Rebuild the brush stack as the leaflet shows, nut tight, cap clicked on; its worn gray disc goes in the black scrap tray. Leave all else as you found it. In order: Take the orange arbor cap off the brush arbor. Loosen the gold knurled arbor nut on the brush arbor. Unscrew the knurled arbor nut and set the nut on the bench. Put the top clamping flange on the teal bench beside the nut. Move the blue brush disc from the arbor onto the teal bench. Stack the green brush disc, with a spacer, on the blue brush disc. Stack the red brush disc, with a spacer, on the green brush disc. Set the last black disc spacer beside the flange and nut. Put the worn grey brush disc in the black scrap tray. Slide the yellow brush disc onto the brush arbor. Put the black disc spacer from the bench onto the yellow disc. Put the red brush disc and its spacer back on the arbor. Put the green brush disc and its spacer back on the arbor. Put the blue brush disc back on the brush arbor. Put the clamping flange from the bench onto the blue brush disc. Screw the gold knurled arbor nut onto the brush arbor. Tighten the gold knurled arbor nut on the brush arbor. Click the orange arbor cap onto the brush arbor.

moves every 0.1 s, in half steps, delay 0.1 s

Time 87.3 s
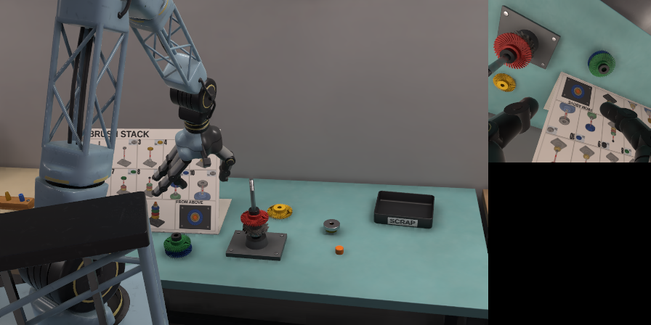C528 R461687586495596528402500480083t500446676i530622659m500552678r470616664e444534492

R578470497514500502500r500505496
R582474496514500502500r500504496
R582484496515500504500
R584494494515500504500r500504496
R566516496510500503500r500503497
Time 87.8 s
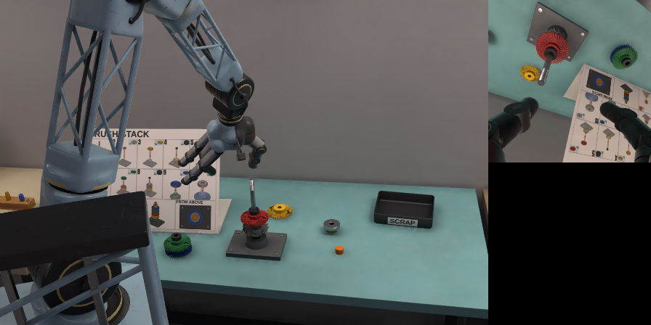C528 R481679585492592539402500480083t500446676i530622659m500552678r470621660e453534483

R538538498508500501500e568524492
R512568500e585538500
R504594497r500503497e600552509
R500612498e606564523
R498616500r500503497e602570532
